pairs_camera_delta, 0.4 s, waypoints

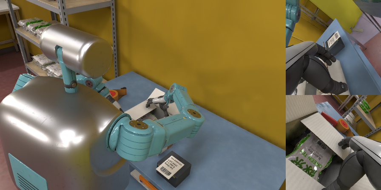R 83 105 1309, -2 83 56, -70 -41 58, 96, tips 15 -33 110, 21 127 110, 4 128 111. L -132 121 1144, 10 75 65, -82 -31 48, 60, tips 15 -9 125, 21 -84 126, 4 -85 125. Base. Camera 1707, 2 -83 -56

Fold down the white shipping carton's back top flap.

R: position x=+1 y=+3 z=+1 rotation rx=-0.1 ry=-0.1 rz=+0.1 thumb thumb_x=+0 thumb_y=+1 thumb_z=+1 index index_x=+0 index_y=-1 index_z=+1 middle middle_x=+0 middle_y=-3 middle_z=+1 | L: position x=+10 y=+36 z=+31 rotation rx=+0.1 ry=+0.4 rz=+0.2 grip=+1 thumb thumb_x=+0 thumb_y=+0 thumb_z=+0 index index_x=+0 index_y=+0 index_z=+0 middle middle_x=+0 middle_y=+0 middle_z=+0 | base forward=+0 left=+0 turn_left=+0.0
